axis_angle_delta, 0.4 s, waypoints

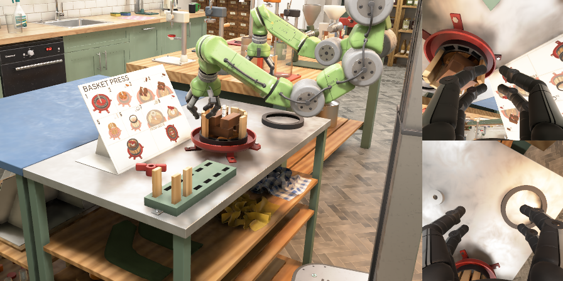R 479 -342 193, 5 -18 -98, -98 -21 -1, 89, tips 19 -52 147, 18 53 147, -18 53 147, -18 -52 147. L 553 156 173, 24 -39 -89, 85 53 0, 19, tips 18 18 146, 18 -18 146, -18 -17 146, -18 17 146. Base. Camera 87 1549 630, 28 -89 -36, -95 -30 2

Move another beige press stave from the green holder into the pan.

right position: 0.0 0.0 0.0; thumb: 0.0 0.0 0.0; index: 0.0 0.0 0.0; middle: 0.0 0.0 0.0; ring: 0.0 0.0 0.0
left position: -3.0 14.8 -1.3; rotation: 0.03 -0.01 -1.00 24.0; gripper: 1.9; thumb: 0.0 0.0 0.0; index: 0.0 0.0 0.0; middle: 0.0 -0.1 0.0; ring: 0.0 0.1 0.0
base: 0.0 0.0 0.0
